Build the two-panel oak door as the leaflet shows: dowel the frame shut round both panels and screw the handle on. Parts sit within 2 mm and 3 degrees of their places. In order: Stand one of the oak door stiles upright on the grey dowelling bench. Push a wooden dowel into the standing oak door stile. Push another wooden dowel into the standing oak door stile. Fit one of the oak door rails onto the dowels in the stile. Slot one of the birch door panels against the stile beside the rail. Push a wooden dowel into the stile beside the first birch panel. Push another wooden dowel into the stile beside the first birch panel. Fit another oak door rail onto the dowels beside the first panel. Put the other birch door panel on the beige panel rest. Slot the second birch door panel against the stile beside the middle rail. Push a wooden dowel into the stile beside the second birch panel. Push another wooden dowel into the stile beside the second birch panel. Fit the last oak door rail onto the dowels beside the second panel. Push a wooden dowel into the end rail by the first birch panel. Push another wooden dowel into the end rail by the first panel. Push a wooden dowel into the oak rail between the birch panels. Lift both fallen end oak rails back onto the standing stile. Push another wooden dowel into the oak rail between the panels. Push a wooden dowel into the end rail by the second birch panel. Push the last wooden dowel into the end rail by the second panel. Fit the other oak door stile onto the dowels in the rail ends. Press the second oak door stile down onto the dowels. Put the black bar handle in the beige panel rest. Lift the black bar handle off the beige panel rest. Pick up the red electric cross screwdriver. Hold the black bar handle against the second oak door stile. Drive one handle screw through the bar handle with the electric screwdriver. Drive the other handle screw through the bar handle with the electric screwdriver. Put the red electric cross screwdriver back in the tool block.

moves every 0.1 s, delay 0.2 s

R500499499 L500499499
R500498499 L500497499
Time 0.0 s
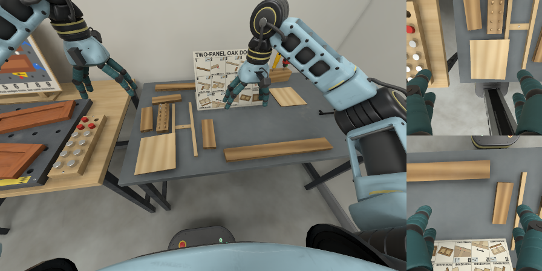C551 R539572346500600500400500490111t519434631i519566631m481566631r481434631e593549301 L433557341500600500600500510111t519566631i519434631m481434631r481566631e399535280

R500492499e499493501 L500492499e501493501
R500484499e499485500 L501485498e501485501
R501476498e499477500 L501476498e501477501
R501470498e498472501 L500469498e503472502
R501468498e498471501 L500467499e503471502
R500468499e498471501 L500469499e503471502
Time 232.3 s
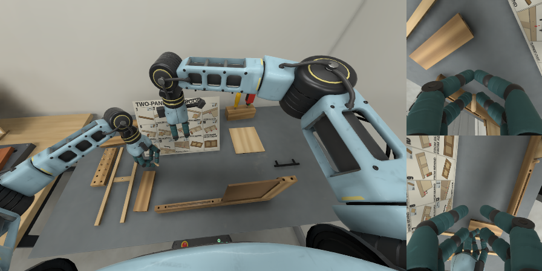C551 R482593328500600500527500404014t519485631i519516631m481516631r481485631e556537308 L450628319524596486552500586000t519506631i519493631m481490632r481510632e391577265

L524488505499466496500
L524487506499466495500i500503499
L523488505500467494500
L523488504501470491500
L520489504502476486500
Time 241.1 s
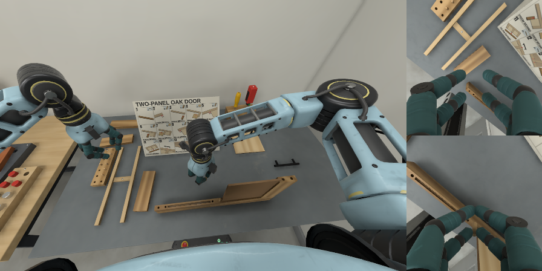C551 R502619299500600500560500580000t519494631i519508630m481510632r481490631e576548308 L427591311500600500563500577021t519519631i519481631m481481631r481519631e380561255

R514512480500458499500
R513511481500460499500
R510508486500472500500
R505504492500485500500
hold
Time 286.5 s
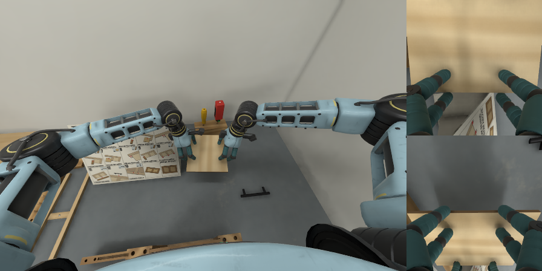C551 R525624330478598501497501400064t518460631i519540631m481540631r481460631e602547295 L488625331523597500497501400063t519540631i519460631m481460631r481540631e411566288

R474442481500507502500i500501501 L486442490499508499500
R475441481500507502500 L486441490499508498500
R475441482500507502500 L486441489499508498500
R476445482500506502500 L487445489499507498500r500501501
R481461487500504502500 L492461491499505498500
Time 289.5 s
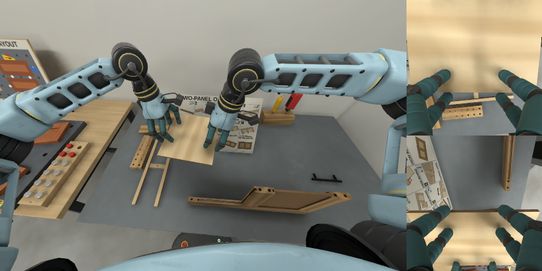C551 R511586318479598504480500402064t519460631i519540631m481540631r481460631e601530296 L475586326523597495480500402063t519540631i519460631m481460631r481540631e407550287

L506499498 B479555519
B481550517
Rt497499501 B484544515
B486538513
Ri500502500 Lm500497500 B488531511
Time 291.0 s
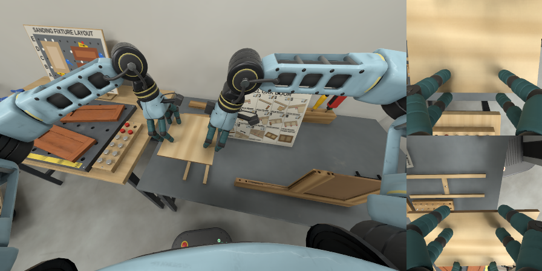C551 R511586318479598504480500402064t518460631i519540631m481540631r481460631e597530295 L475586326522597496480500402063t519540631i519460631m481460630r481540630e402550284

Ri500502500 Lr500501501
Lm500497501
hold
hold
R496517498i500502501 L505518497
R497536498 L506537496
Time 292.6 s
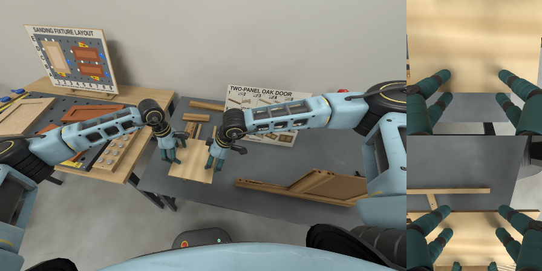C551 R513627317479598504480499402064t519460631i519540631m481540631r481460631e594547300 L476627325522597495480499402063t519540631i519460631m481460631r481540631e403568282

R496548498 L508549496
R495542499 L507543496
R495528499 L507529496
Ri500502500 Lm500496500
Rt497499500
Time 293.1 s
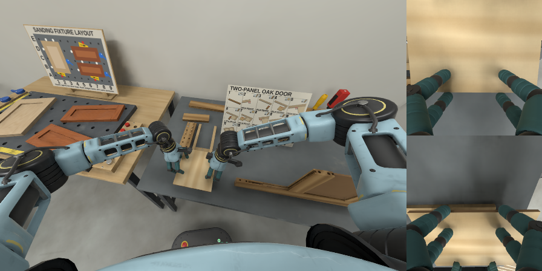C551 R513647316479598504480499402064t519460631i519541631m481540631r481460631e591556302 L477647324522597495480500402063t519540631i519460631m481460631r481540631e406575281

hold
hold
Ri500501500
R494502500 L507503498
R494509501 L507509499
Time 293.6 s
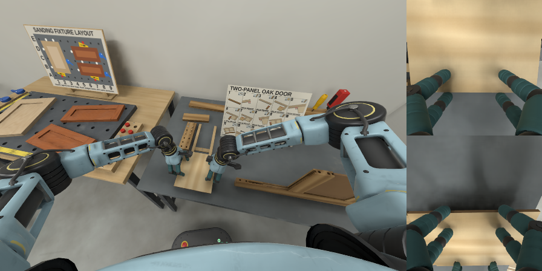C551 R514651317479598504479500402064t518460631i519540631m481540631r481460631e590558302 L477651324522597496480500402063t519540631i519460631m481460631r481540631e406576281

R495514501t498500501 L507514499
R495515501i500502501 L507516499
R495511501 L507512498
R494506500
L507502497m500497500
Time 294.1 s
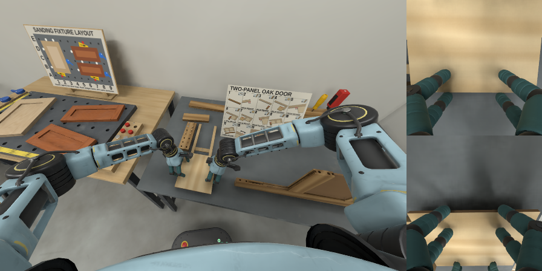C551 R514656317479598504479500402064t518460632i519540631m481540631r481460631e589561302 L477656324522597495480500402063t519540631i519460631m481460631r481540631e408579281

hold
R494499500t498499499 Lm500497500
Ri500502500 Lm500497500
R495499500t498497499i500505500m500503500r500497500 L506499498t500502501i500497500m500494499r500505501
R500499499t498496500 L500499499r500506501
R506495498 L495496500t500502500m500493499
R509477497t498496500i500505499e515485495 L492478500r500506500
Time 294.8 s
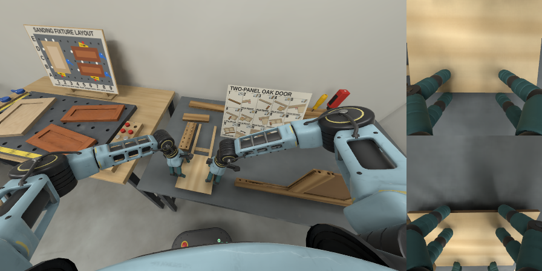C551 R514657317479598504480500402064t518460631i519540631m481541631r481459631e589561302 L477657325522597495480500402066t519541631i519459631m481460631r481540631e408579281

R510460497t500499500i500501499e518474494 L490460501m500497500r500502499
R506462497t502501500i500499500e514478495 L494462500m500502501r500498499
Ri500498500 L496477500m500503501
Lm500503501
R500498500 Lm500502500
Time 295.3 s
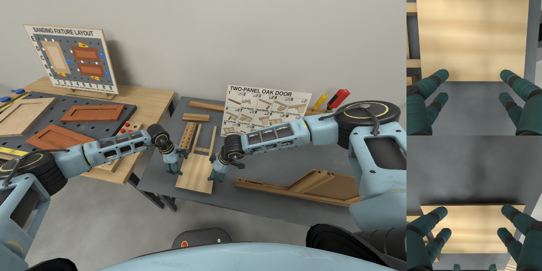C551 R517647316477597505480501402072t517456631i519544631m481542631r481458631e594555300 L474647325524597496479501402069t519543631i519458631m481454630r481545631e404575280

hold
hold
hold
hold
L501499499
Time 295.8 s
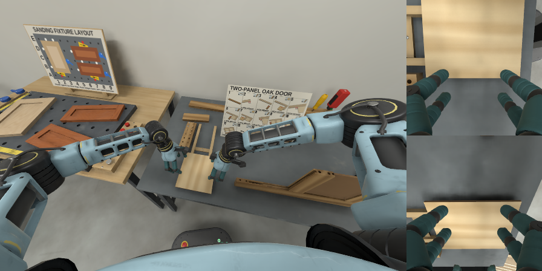C551 R517645316477597505480500402070t519457631i519543631m481542631r481458631e595554300 L474645325524597495479500402069t519543631i519458631m481457631r481543631e404574280

R501500499
hold
hold
hold
R501497499498500490500t500506500i500494500m500494500r500506500 L497494497492488502500t500494500i500506500m500506500r500494500
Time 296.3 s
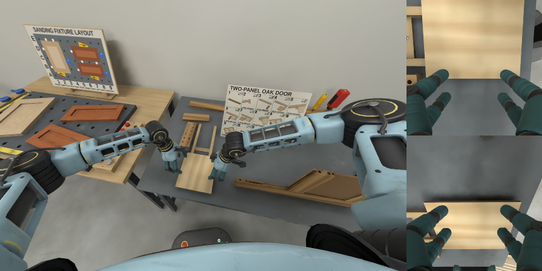C551 R517645316477597505480500402070t519457631i519543631m481542631r481458631e595554300 L474645325524597495479500402069t519543631i519458631m481457631r481543631e404574280

R502495500496500481500t500512500i500488500m500488500r500512500 L493488496483476505500t500487500i500512500m500512500r500488500
R502497500495499476500t500512500i500488500m500488500r500512500 L490483495476467506500t500488500i500512500m500512500r500488500
R501502500496499478500t500511500i500488500m500488500r500512500 L488482495473465505500t500488500i500512500m500512500r500488500
R501513499497499483500t500504499i500493499m500494499r500507499 L488482495473465502500t500490500i500511500m500512500r500488500
R501520499498500489500t500514497i500479495m500479495r500521495 L488482495473465499500t500493499i500511498m500511498r500489498
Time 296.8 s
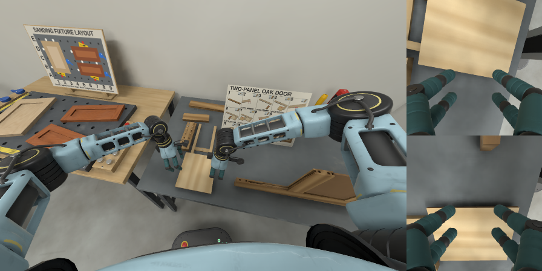C551 R518645316499600500481500402045t519470631i519531631m481531631r481469631e584552305 L471641324522595480512477403044t519529631i519469631m481469631r481531631e405573282

R501518499499500494500t500504499i500494499m500493499r500506499 L488482494473465495500t500496500i500505500m500504500r500496500
R501510499t500513497i500482495m500481494r500518495 L488483494474464492500t500493498i500512497m500511497r500489497
Rt500495502i500507502m500508502r500492502 L488484494475464489500t500484495i500524491m500523492r500477492
L488487493476465487500t500497499i500506498m500506499r500494499
L492495493479465483500t500506503i500491503m500492503r500508503
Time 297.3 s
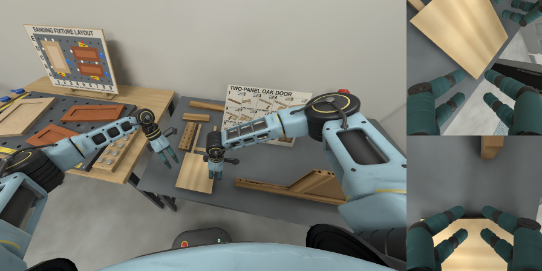C551 R519650316509600497481499402017t519482629i519515628m481514628r481485628e578555307 L467634321541583462549445432020t519519630i519482630m481482630r481519629e403573280

L497506493482465480500t500510504i500485505r500513505
L505521493485466476500
L510531493488468476500t500502500
L509527495492477482500
Lr500501500
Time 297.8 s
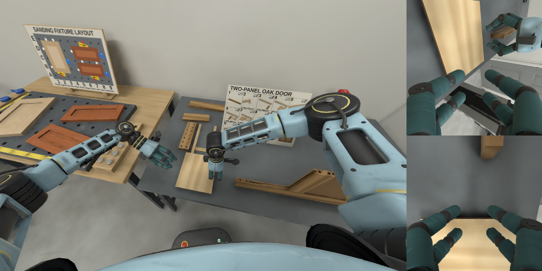C551 R519650316509600498481500402035t519474631i519525631m481526631r481474631e578555307 L467635319578556472552417480026t519522631i519479631m481479631r481521631e395579269

L503506498500495497500
L502501499
hold
hold
L501499499500500500500
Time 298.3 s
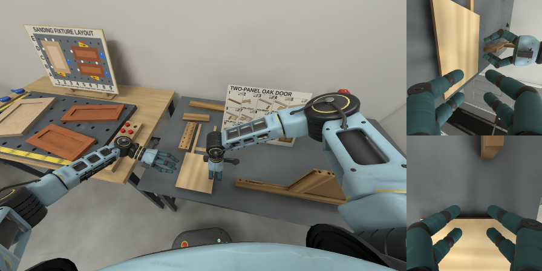C551 R519650317509600498481500402035t519474631i519526631m481526631r481474631e578555307 L469640319588545483544411492028t519522631i519478631m481478631r481522631e394586263

R500501499
R500507499 L502498500500500501500
R501514500501500500500 L504497501501501502500
R502517500
R502516499 L502498500501500502500
R502512499
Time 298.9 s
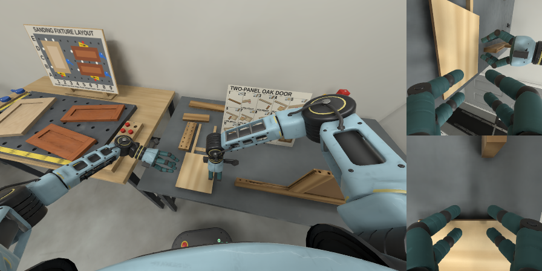C551 R519653317509600498481500402035t519474631i519526631m481526631r481474631e577557307 L469639319587546483545411491028t519522631i519478631m481478631r481522631e394585263

R503510498
R503510498
R503509499
R502506499
Rr500500501
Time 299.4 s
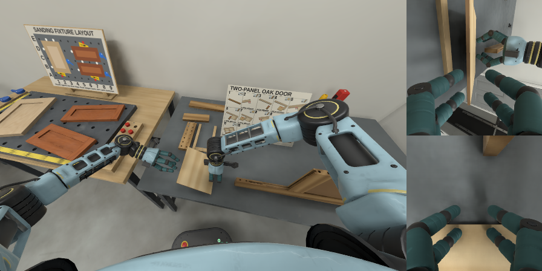C551 R519658317509600499481500402035t519474631i519526631m481526631r481474631e577560307 L469639320586548483547412491028t519522631i519478631m481478631r481522631e394585263

R501504499500500499500
Rm500501501e495500501
hold
hold
hold
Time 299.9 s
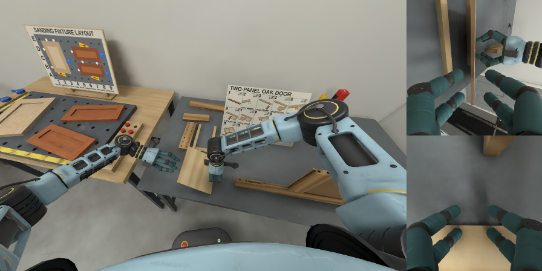C551 R520659317509600499481501402035t519474631i519526631m481526631r481474631e577560307 L469639320586548483547412491028t519522631i519478631m481478631r481522631e394585264

hold
Rm500501502
L501500500
Rr500499502
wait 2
Rr500499501 L509505499500501499500
L517510498
Rr500499500 L523514497
Rm500502500 L525515496500500499500
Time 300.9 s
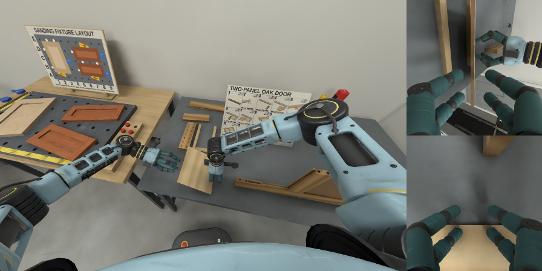C551 R520658317509600499481501402035t519474631i519526631m481526632r481474632e576559307 L471640320587547483546412491028t519522631i519478631m481478631r481522631e395585264

L524514495e511508507
L523513495
L516508497500500500500
Rr500498501
hold
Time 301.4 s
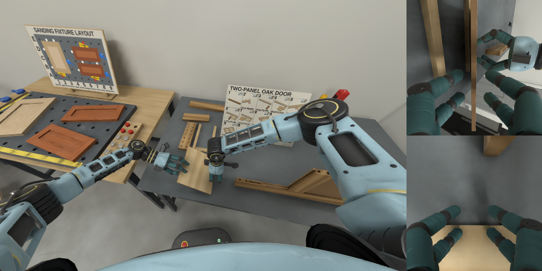C551 R520658317509600499481501402035t519474631i519526631m481526631r481475631e576559307 L481646318587546482545411491028t519522631i519478631m481478631r481522631e400589266

hold
Lt500495500i500505500m500505500r500494500
hold
Lt500495500i500505500m500505500
Lt500495500i500505500m500505500r500494500
Rr500497501 Lt500495500i500505500m500505500r500494500
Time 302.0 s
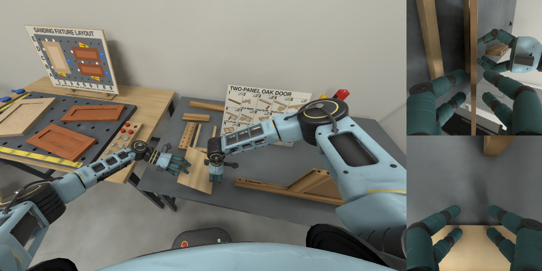C551 R520658317509600499481501402035t519474631i519526631m481526631r481475631e576559307 L482647318587546482545411491020t519518631i519482631m481482631r481518631e401590267

Lt500495500i500505500m500505500r500494500
Rm500502501 Lt500495500i500505500m500505500r500494500
Lt500495500i500505500m500505500r500494500
Lt500495500i500505500m500505500r500494500
Lt500495500i500501500m500501500r500499500
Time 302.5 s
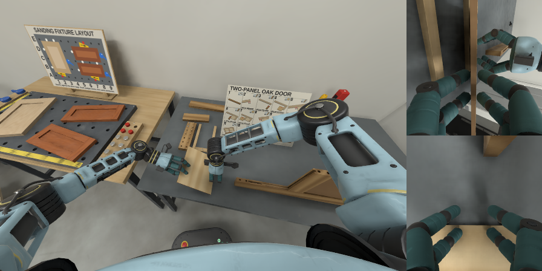C551 R520658317509600499481501402035t519474631i519526631m481526631r481474631e576559307 L482647318587546482545411491007t519511631i519488631m481488631r481511631e401590267

Lt500495497i500509496m500510496r500490495
Lt500485491i500525486m500526485r500475485
Rr500497501 Lt500476484i500537473m500538472r500463472
Lt500475483i500539470m500539469r500461469
hold
hold
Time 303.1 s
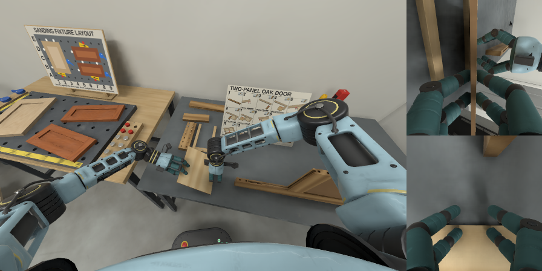C551 R519658317509600499481501402035t519474631i519526631m481526631r481474631e576559307 L482647318587546482545411491000t519506630i519491631m481491631r481507631e401590267

R511491497t500490500i500510500m500514501r500485500
R523477495m500516501r500483500
R535461493i500509500m500512500r500488500
R540452491500499500500m500502499r500498500 L500497498
R534444493500497501500m500498499r500503500e543464481 L497489499498499500500
R523439497499495501500 L492480500495498500500
R505433504499493501500m500498500 L488472502488495500500
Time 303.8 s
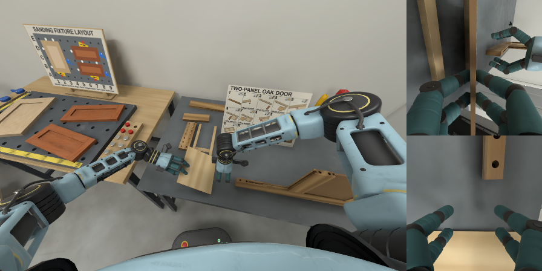C551 R531646314509600499482501402055t519464631i519535631m481539631r481461631e592549302 L482647317587546482545411491000t519506630i519491631m481491631r481507631e400589266

R491429508499491502500 L486469502481492500500
R481426511500490503500 L486466502472488499500
R477425512500489503500r500501500 L488466501466485499500
R476424512499489503500e490471498 L489466501461484500500t499477485
R475424512499489503500e487471499 L490466501460484500500
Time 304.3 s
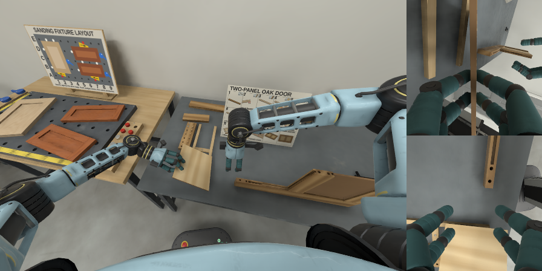C551 R530618317505600501493501400055t519464631i519536631m481536631r481463631e597536297 L477635319589542480545413518000t519506630i519491631m481491631r481507631e395584265

R476424512499489504500e485473499 L491468501459485500500
R477428511499489504500e484475499 L492470501459486500500
R483448507e487483500 L494472501458487500500
R491472503 L494473500458488500500
R497490500 L494474500458488500500
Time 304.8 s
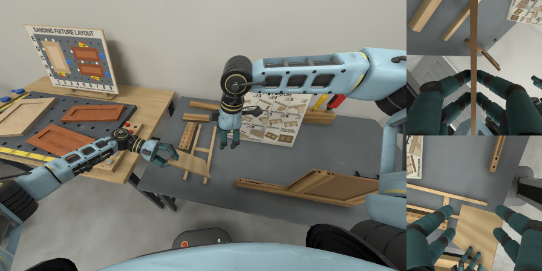C551 R521589323501600500507500400055t519464631i519536631m481536631r481464631e593527296 L473622319593532480537437568000t518506630i519491631m481491631r481507631e392580265

L492475500461488499500
L485476500467485496500
L476475499475481492500
L464476498484476488500
L458477498492474486500
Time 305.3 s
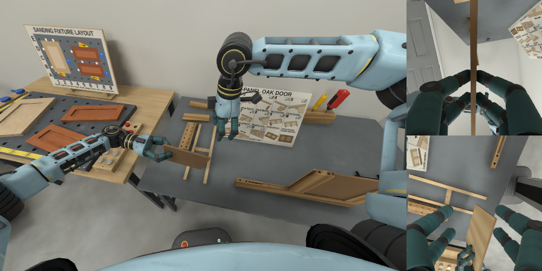C551 R519583324500600500510500401055t519464631i519536631m481536631r481464631e591525296 L469610320597519484518490598000t518507630i519491630m481491631r481507631e386575260

L467484498497481489500
hold
L496497500
L501499501500499499500
hold
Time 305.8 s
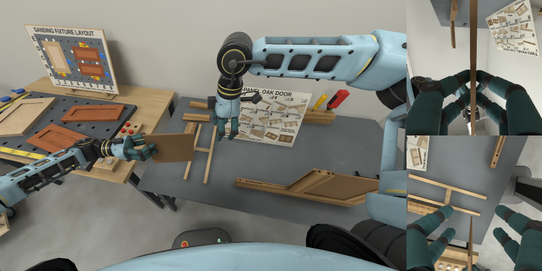C551 R519582324500600500510500401055t519464631i519536631m481536631r481464631e591525297 L457603321599505510490500600000t518507630i519491630m481491631r481507631e381571248

L501499498
hold
B499497498
B496489492
B491477484
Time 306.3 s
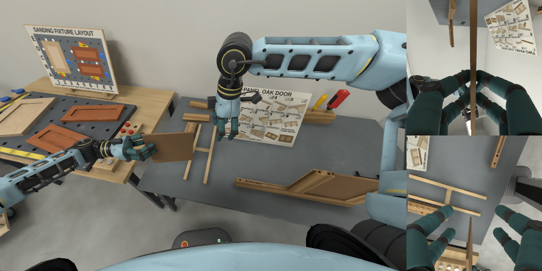C551 R519582324500600500510500401055t519464631i519536631m481536631r481464631e591525296 L456603321599504511489500599000t518507630i519491630m481491631r481507631e381571248

B486464475
B482454468
B478447462
Lt500477486m500539469 B476442459
B476440457
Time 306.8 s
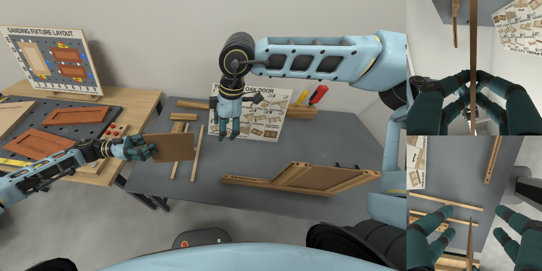C551 R520582323500600500510500401055t519464631i519536631m481536631r481464631e594525296 L458603320599504510490501599000t518507630i519491630m481491631r481507631e382571247

B476441458
B477445461
B480451465
B484460471
B488470479
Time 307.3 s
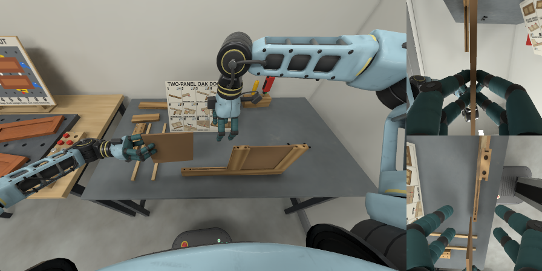C551 R519583324499600500510500401055t519464631i519536631m481536631r481464631e593525295 L456603321599504510490500599000t519507630i519491630m481491631r481507631e382571248

B493482488
hold
hold
hold
hold
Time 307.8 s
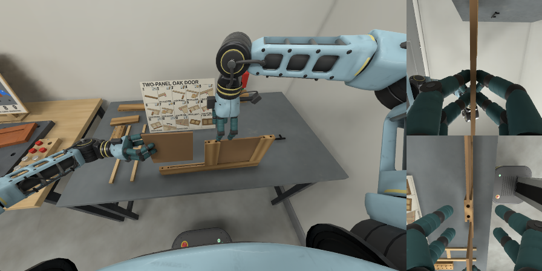C551 R518583324499600500510500401055t519464631i519536631m481536631r481464631e589525297 L455603321599505511489500599000t519507630i519491630m481491631r481507631e378571248

hold
hold
hold
hold
hold
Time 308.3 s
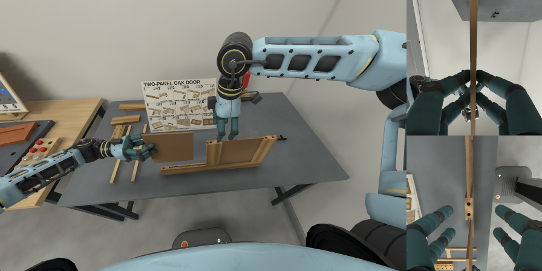C551 R519582324500600500510500401055t519464631i519536631m481536631r481464631e590525297 L456603321599504511489500599000t519507630i519491630m481491631r481507631e380571248

hold
hold
R490524497 L507510499
R479544496 L513521499
R479543496500499500500 L517528500
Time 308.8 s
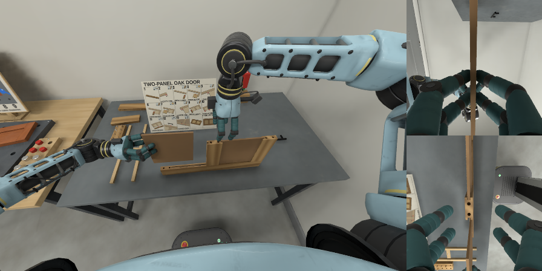C551 R519582324500600500510500401055t519464631i519536631m481536631r481464631e591525297 L456603321599504510489500599000t519507630i519491630m481491631r481507631e380571247

R487525497 L518526501
L514516500
L509507498500499500500
L504501498
hold
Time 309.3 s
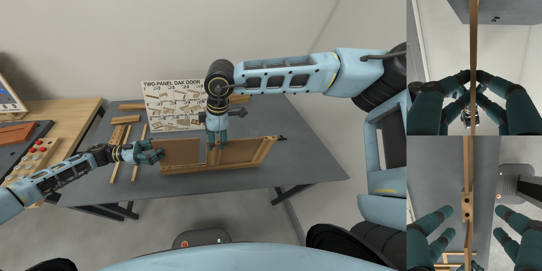C551 R513595323500600499511499401055t519464631i519536631m481536631r481464631e586529300 L462612321599504510490501599000t519507630i519491630m481491631r481507631e384576250

R501500500 Lt500478487i499538470m499539468r499462469
hold
L503500500
L507503501500501500500
L510506502501502500500
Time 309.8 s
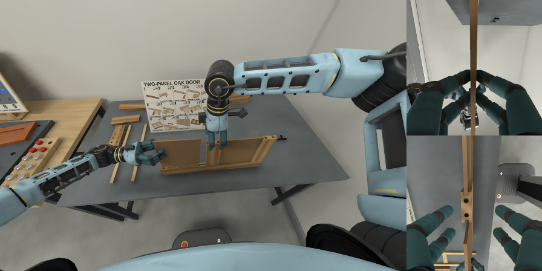C551 R513595323500600500511500401055t519464631i519536631m481536631r481464631e586529301 L463613321599504511489501599000t519507630i519491630m481491631r481507631e384577251

L512508503
L511507502501502499500
hold
hold
hold
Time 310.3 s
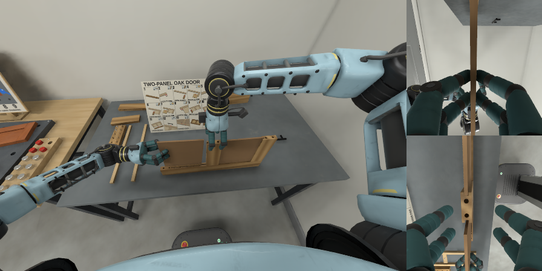C551 R513595323500600500511500401055t519464631i519536631m481536631r481464631e585529301 L466616322600503509491500600000t519507630i519491630m481491631r481507631e386580254

hold
hold
L503500499499499500500
L505500499
L507500499
L508499499
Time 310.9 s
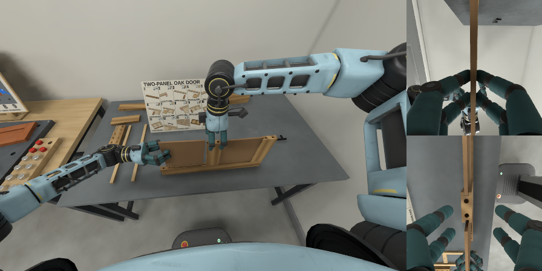C551 R513595323500600500511500401055t519464631i519536631m481536631r481464631e586529301 L467616322600503509491500600000t519507630i519491630m481491631r481507631e386580254

L507499500
hold
hold
hold
hold
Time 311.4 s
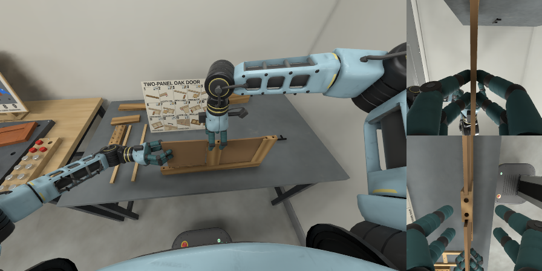C551 R513595323500600500511500401055t519464631i519536631m481536631r481464631e586529301 L469616323600503509491501600000t519507630i519491630m481491631r481507631e387581254

L500499498
L498499497
hold
L498499498
hold
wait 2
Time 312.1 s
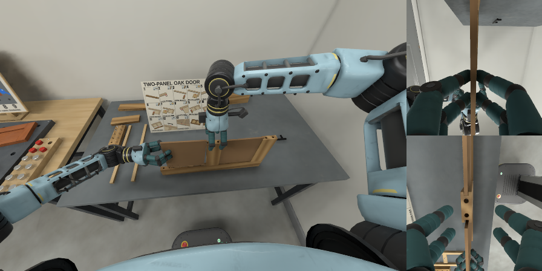C551 R513595323500600500511500401055t519464631i519536631m481536631r481464631e586529301 L468616322600504509491501600000t519507630i519491630m481491631r481507631e386580254

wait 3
L502498498
hold
hold
L501499499
hold
hold
L500499500500501499500
L500500501
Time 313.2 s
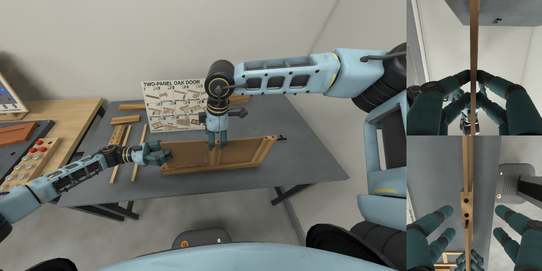C551 R513595323500600500511500401055t519464631i519536631m481536631r481464631e585529301 L468616322600504509491501600000t519507630i519491630m481491631r481507631e386580254

L503500501t500479488i499538470m499539467r499462468
L506500501
L506499500
hold
hold
